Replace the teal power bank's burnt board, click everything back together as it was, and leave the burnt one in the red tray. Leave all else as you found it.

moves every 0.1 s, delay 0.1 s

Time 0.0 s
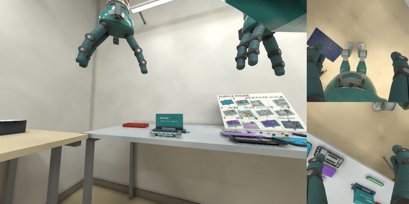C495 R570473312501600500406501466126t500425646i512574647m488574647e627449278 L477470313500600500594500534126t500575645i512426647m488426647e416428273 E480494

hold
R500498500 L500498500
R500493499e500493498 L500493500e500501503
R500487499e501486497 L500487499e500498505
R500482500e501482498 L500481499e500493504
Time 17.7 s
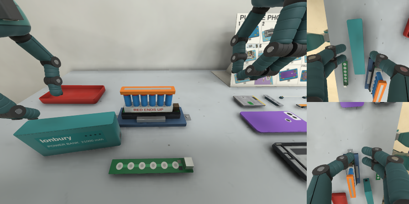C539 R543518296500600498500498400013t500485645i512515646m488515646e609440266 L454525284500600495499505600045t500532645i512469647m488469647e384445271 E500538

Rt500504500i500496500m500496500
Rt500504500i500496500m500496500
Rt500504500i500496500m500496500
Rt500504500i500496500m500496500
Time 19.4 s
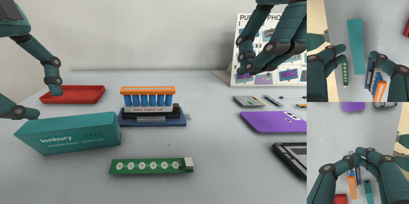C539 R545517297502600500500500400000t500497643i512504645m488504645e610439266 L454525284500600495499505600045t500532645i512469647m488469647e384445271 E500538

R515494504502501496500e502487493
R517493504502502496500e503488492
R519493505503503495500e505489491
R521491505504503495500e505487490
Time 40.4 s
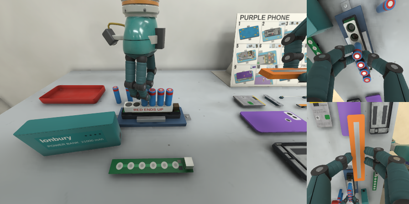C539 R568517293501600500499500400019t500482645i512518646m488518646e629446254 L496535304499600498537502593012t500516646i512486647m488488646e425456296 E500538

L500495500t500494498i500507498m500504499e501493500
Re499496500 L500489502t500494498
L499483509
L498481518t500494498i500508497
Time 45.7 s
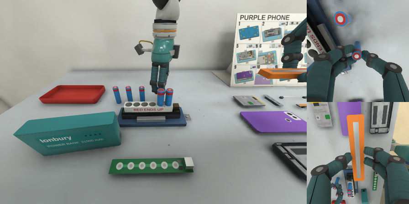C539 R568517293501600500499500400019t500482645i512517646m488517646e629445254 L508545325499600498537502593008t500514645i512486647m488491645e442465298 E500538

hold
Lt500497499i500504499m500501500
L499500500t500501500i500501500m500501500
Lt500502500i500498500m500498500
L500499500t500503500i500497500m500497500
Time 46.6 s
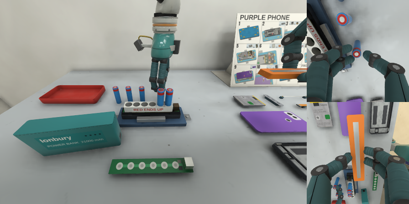C539 R568517293501600500499500400019t500482645i512517646m488517646e629445254 L508541325499600498537502593020t500520645i512480647m488485646e442463298 E500538

L499467482
L498475467
L498488461e489484498
L498499463
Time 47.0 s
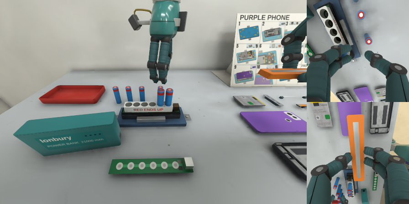C539 R568517293501600500499500400019t500482645i512517646m488517646e629446254 L507529315499600499537502593025t500522645i512479647m488480646e437455297 E500538

L498509473
L499515485t500496500i500505499m500503500
L500515494t500495500i500506499m500504500
L500513498t500495500m500504500
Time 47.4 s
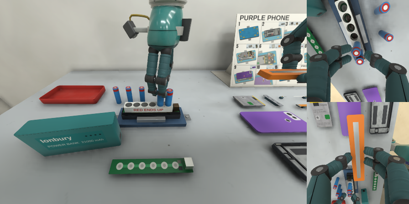C539 R568517293501600500499500400019t500482645i512517646m488517646e629446254 L507533305499600498537502593022t500520645i512481647m488481646e435454297 E500538

L500508500t500495500i500505500m500504500
L500503500t500495500i500504500m500504500
Lt500495500i500504500m500504500
Lt500501500i500499500m500504500
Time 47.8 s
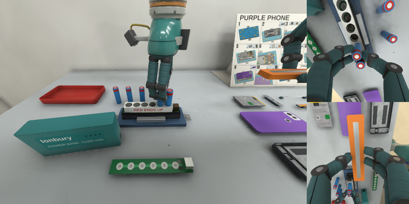C539 R568517293501600500499500400019t500482645i512517646m488517646e629446254 L507536305499600498537502593012t500515646i512485647m488486646e435456297 E500538

Lt500498499i500502499m500499500
Lt500495498i500504498m500501499
Rt500530484i500477489m500477489 L500499500t500491497i500507498m500503499
L500494500i500507498m500504499
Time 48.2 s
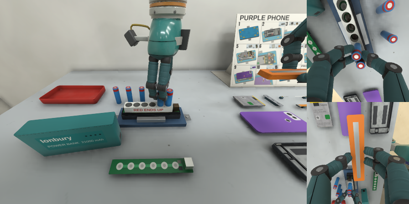C539 R568517293501600500499500400019t500482645i512517646m488517646e629446254 L507536305499600498537502593010t500514645i512485647m488487646e435456297 E500538

L500488502i500508498
L502483510i500509497m500503499
L506482521
L515491532
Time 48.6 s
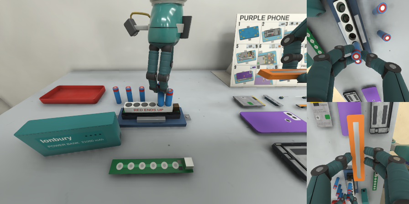C539 R568517293501600500499500400019t500482645i512517645m488517645e629446254 L507530308499600498537502593008t500513645i512485647m488489646e435454297 E500538

L523505537
L526518535
L523526528
L513529515
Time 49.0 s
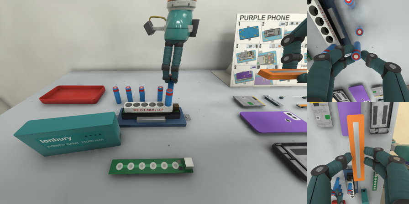C539 R568517293501600500498500400019t500482645i512517645m488517645e629446254 L517533322499600497537503593008t500513645i512486647m488489646e447458297 E500538

L504529505
L500522501t500494498i500507497m500502499
L500514500t500496499i500507498m500501500
L500506500
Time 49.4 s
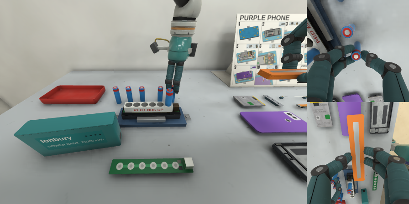C539 R568517293501600500499500400019t500482645i512517645m488517645e629446254 L519544325499600498537502593008t500513645i512486647m488489646e453466297 E500538

Lt500495498i500506498
Li500507498m500502499
Lt500494498
Lt500495498i500506498
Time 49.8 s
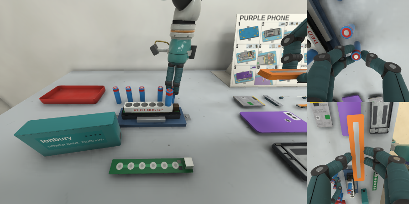C539 R568517293501600500499500400019t500482645i512517645m488517645e629446254 L519545325499600498537502593008t500513645i512486647m488489646e453466297 E500538

Lt500499499i500502499m500501500
L500500500t500501500i500499500m500499500
Lt500502500i500498500m500497500
L500499500t500503500i500497500m500496500
L500494500t500504500i500496500m500495500
L500487500t500507500i500494500m500493501
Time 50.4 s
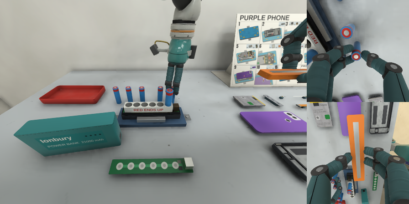C539 R568517293501600500499500400019t500482645i512517645m488517645e629446254 L519545325499600498537502593013t500515645i512483647m488487646e453466297 E500538

L500475499i500496500
L499466495i500498500
L494468481m500498500
L489476467
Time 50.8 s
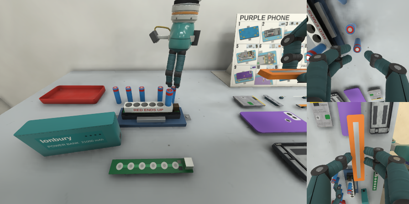C539 R568517293501600500499500400019t500482645i512517645m488517645e629446254 L519535324499600498537502593025t500521645i512479647m488480646e451460297 E500538

L487488461
L488498463
L491509473
L495515485t500496500i500505500m500504500
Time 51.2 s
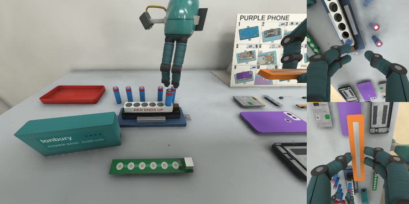C539 R568517293501600500499500400019t500482645i512517645m488517645e629446254 L514529309499600499537501593026t500522645i512479647m488479646e442454297 E500538

L498516493t500495500i500506500
L499513498t500495500i500506500m500504500
L500508500t500495500i500506499m500505500
Lt500495500i500506499
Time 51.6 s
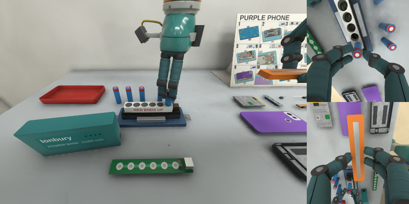C539 R568517293501600500499500400019t500482645i512517645m488517645e629446254 L512535304499600498537502593017t500517645i512484647m488483646e440457298 E500538

Lt500495500i500505500m500505500
Lt500499500i500501500m500502500
Lt500497498i500503498m500501499
Lt500494497i500506497m500503498
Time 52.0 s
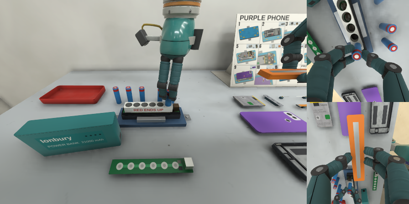C539 R568517293501600500499500400019t500482645i512517645m488517645e629446254 L512535305499600498537502593011t500515646i512486648m488488646e440458298 E500538

L500499500t500492496i500507497
L500493500m500503499
L501487502t500494498i500507498e501489500
L504483512i500508497
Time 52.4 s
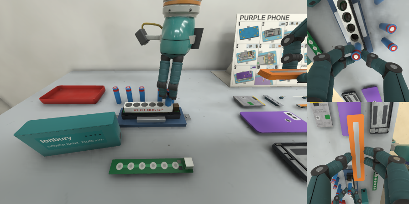C539 R568517293501600500499500400019t500482645i512517645m488517645e629446254 L512534305499600498537502593009t500513645i512486647m488489645e440457298 E500538

L510483525
L522492532
L532505534
L535516532
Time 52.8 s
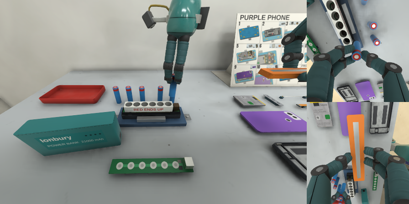C539 R568517293501600500499500400019t500482645i512517645m488517645e629445254 L517528314499600498537502593008t500513645i512486646m488489645e446454297 E500538

L532523527
L520529516
L507531506
L500525501501500500500
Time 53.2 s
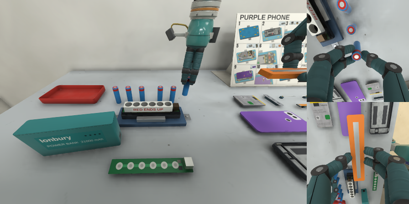C539 R568517293501600500498500400019t500482645i512517645m488517645e629445254 L530537324499600497537503593008t500513645i512486646m488489645e464463295 E500538

L499515500
L500506500
hold
hold
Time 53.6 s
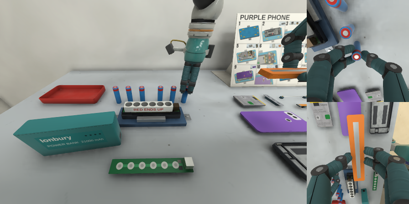C539 R568517293501600500499500400019t500482645i512517645m488517645e629445254 L530544325499600498537502593008t500513645i512486646m488489645e465468294 E500538

hold
Lt500497499i500504499m500501500
L500500500t500501500i500501500m500501500
Lt500502500i500498500m500498500
L500499500t500503500i500497500m500497500
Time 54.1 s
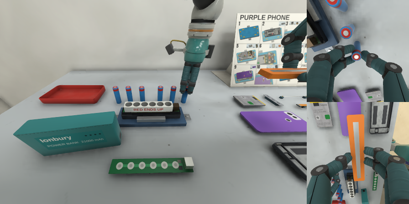C539 R568517293501600500499500400019t500482645i512517645m488517645e629445254 L530544325499600498537502593009t500514645i512486647m488489645e465468294 E500538

L500494500t500503500i500496500m500495500
L500486500t500506500i500494500m500493500
L495475497500498500500i500496500m500494501
L488469492500495500500t500504500i500497500m500495501
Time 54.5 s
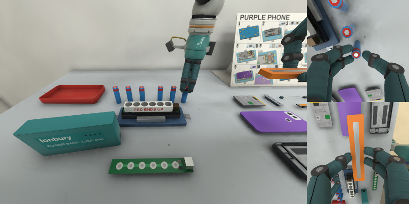C539 R568517293501600500499500400019t500482645i512517645m488517645e629445254 L530541325499600498537502593018t500518645i512482647m488484645e464466294 E500538

L474478482499491500500t500508500i500493500m500491501
L461490474499486500500
L455497471499484500500m500493500
L455499470499484500500
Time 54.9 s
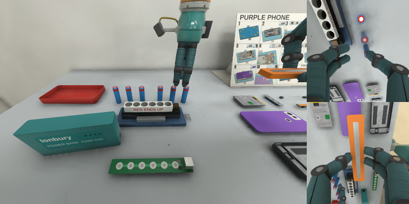C539 R568517293500600500499500400019t500482645i512517645m488517645e629445254 L519532318499600498525502597033t500526645i512475647m488476647e450457297 E500538

L461502473498485500500
L467506478498487500500
L477512485499491501500
L486517491
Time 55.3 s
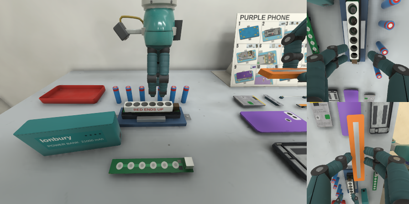C539 R568517293500600500499500400019t500482645i512517645m488517645e629445254 L502533307501600497503503600038t500528645i512473647m488472646e430455297 E500538

L494520495
L498521498t500497500i500505500m500504500e502509500
L500520499t500496500e504508501
L501515500t500496500i500505500m500504500
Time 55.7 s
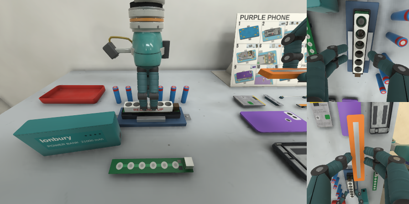C539 R568517293501600500499500400019t500482645i512517645m488517645e629446254 L498541304500600496499504600037t500527645i512474647m488473646e428458297 E500538

Rt500531484i500477490m500477490 L500509500t500496500i500505500m500504500
L500501501t500496500i500505500m500504500
Lt500496500i500505500m500504500
Lt500501500i500505500m500504500
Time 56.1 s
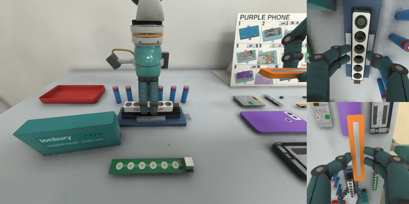C539 R568517293501600500499500400019t500482645i512517646m488517646e629445254 L498545304500600497499503600027t500523645i512480647m488478646e429460297 E500538

Li500505500m500504500
Li500501500m500504500
Lm500504500
Lm500504500
Li500502499m500501500
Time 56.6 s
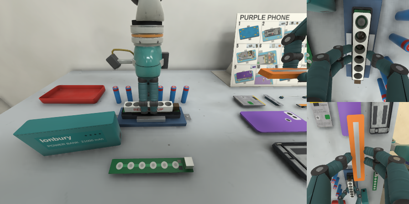C539 R568517293501600500499500400019t500482645i512517646m488517646e629445254 L498545304500600496500504600024t500524645i512483647m488484647e429460297 E500538

L500498500t500488496i500511496m500509497
L500494501t500476490i500520492m500517492
L500490501t500469484i500526488m500524488
L500487501t500470485
L500490499t500470485
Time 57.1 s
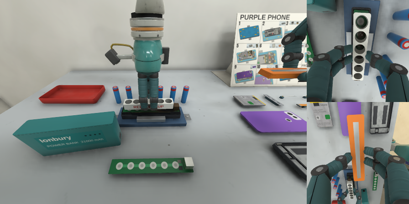C539 R568517293501600500499500400019t500482645i512517646m488517646e629445254 L498542304500600497499503600019t500521644i512485646m488485646e428459297 E500538

L500493500
L500496500
hold
hold
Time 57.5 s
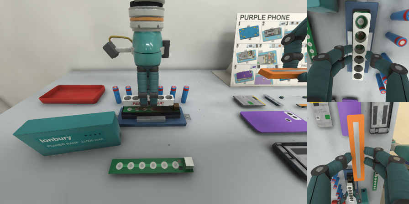C539 R568517293501600500499500400019t500482645i512517646m488517646e629445254 L498540304500600497500503600018t500521644i512485646m488485646e428457297 E500538

hold
L505500497
L510500493
L519500487
L528500481
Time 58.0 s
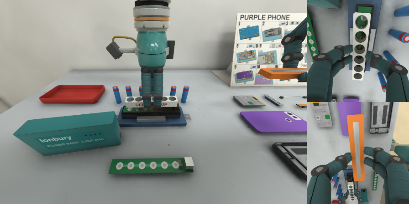C539 R568517293501600500499500400019t500482645i512517646m488517646e629445254 L501540302500600497499503600018t500521644i512485646m488485646e430457297 E500538

L535500477
L539499474
L541500472500500499500
L539502473
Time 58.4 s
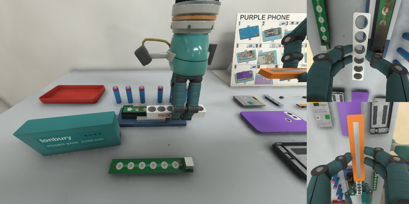C539 R568517293501600500499500400019t500482645i512517646m488517646e629445254 L517540291500600497500503600018t500521644i512485646m488485646e443459298 E500538

L531514479
L522526485
L511529492
L503525498e507513497
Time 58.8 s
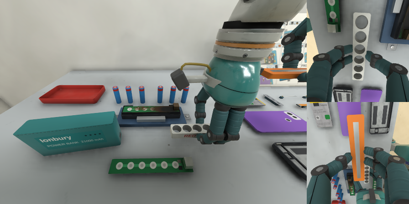C539 R568517293501600500499500400019t500482645i512517646m488517646e629445254 L529547283500600497500503600018t500521644i512485646m488485646e457464296 E500538

L500519500e503508498
L500513499
L500506500
hold
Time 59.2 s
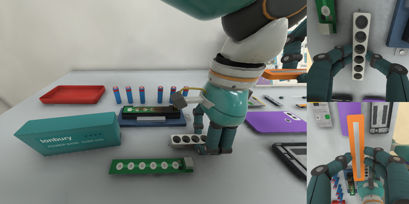C539 R568517293501600500499500400019t500482645i512517646m488517646e629446254 L529555282500600497500503600018t500521644i512485646m488485646e460469295 E500538

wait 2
Lt500484494i500514494m500512495
Lt500499500i500501500m500501500
Lt500501500i500499500m500499500
Lt500502500i500497500m500498500
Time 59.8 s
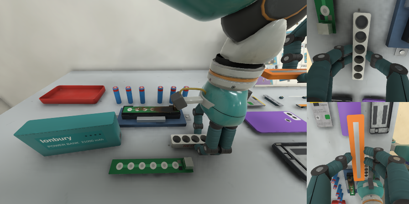C539 R568517293501600500499500400019t500482645i512517646m488517646e629446254 L529555283500600497500503600020t500522645i512485647m488485646e460469295 E500538

Lt500503500i500496500m500497500
L500499500t500507500i500489500m500490500
L500494500t500507500m500490500
L499488500t500503500
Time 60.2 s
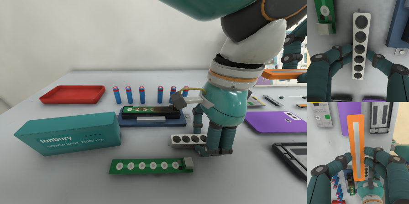C539 R568517293501600500499500400019t500482645i512517646m488517646e629446254 L529555283500600497500503600029t500526645i512480647m488480646e460469295 E500538

L498477502t500499500
L495468504
L489468509
L483472514
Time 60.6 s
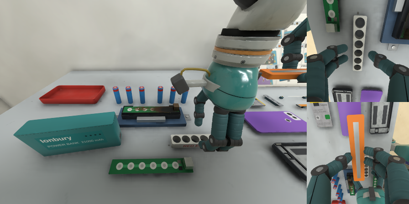C539 R568517293501600500499500400019t500482645i512517646m488517646e629446254 L528545283500600497500503600039t500529645i512472647m488473646e457463296 E500538

L485481512
L490488508
L495495503
L499498501
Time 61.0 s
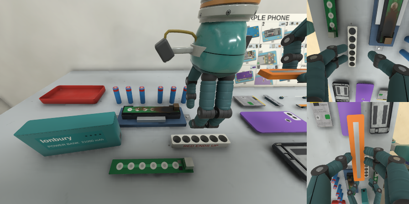C539 R568517293501600500499500400019t500482645i512517646m488517646e629446254 L522536288501600497500503600039t500528645i512472647m488473646e450457297 E500538

hold
hold
Lt500501501
Rt500532483 Lt500507503i500493502m500493502
Lt500522505i500479504m500478504
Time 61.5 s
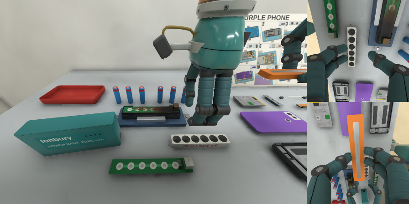C539 R568517293501600500499500400019t500482645i512517646m488517646e629446254 L522536288500600497500503600040t500529646i512472647m488472646e450457297 E500538

Lt500534502i500468502m500466502
Lt500537498i500462498m500466499
Lt500526496i500473496m500474496
Lt500514496i500485496m500485496
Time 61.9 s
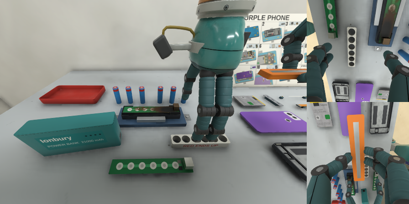C539 R568517293501600500499500400019t500482645i512517646m488517646e629446254 L522536288500600497500503600113t500566648i512435649m488437649e450457297 E500538

Lm500492498
Lt500502499
Li500499500m500499500
L498500502t500489500i500509500m500510500
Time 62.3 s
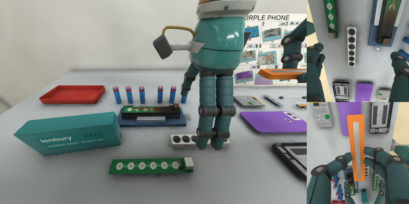C539 R568517293501600500499500400019t500482645i512517646m488517646e629446254 L522536288500600497500503600126t500575645i512427646m488426646e450457297 E500538

L494500504t500487500i500513500m500512500
L491500506t500489500i500511500m500511500
L489500507t500492500i500511500m500511500
L488500508t500494500i500511500m500511500
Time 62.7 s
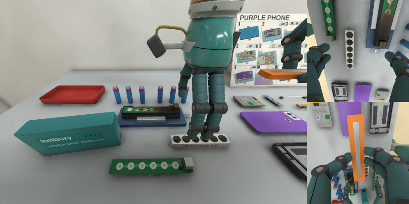C539 R568517293501600500499500400019t500482645i512517646m488517646e629446254 L519536290500600497500503600106t500562646i512439647m488438647e447457297 E500538

L489501508t500495500i500511500m500511500
L489500508t500495500i500511500m500511500
L489500508t500493499i500511495m500511496
L489500508t500492499i500512491m500511492
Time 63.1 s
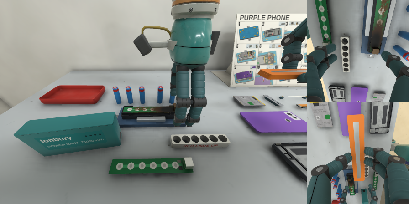C539 R568517293501600500499500400019t500482645i512517646m488517646e629446254 L514536294500600497500503600085t500555646i512453647m488452647e442457298 E500538

L488500508t500492500i500513485m500513486
L488500508t500492496i500512488m500512487
L489500508t500491493i500509493m500511492
L489500508t500491490i500503498m500503497
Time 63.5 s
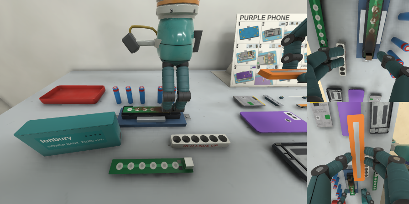C539 R568517293501600500499500400019t500482645i512517646m488517646e629446254 L509536297500600497500503600058t500544644i512470632m488469632e437456297 E500538

L488500508t500488487i500503499m500503499
L489500507t500489491
L489500508t500493496i500501500m500501500
L489502508501500500500t500504505i500503499m500503499
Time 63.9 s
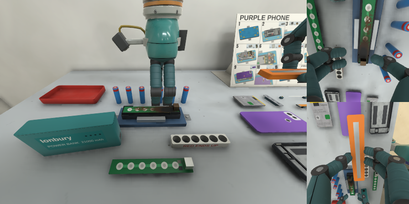C539 R568517293501600500499500400019t500482645i512517646m488517646e629446254 L504536301501600496500504600040t500530630i512473630m488473631e433456297 E500538

L489504508t500506504i500501500m500501500
L492509506t500500498
L495518503t500496495
L498522501
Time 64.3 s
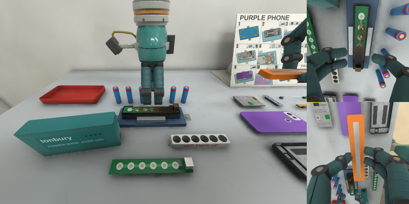C539 R568517293501600500499500400019t500482645i512517646m488517646e629446254 L500539304501600497499503600041t500532632i512474630m488474630e429457297 E500538

L500519500t500498499
L500515500t500497500
L500513500t500498500e504504501
L500512500t500495500i500505500m500505500
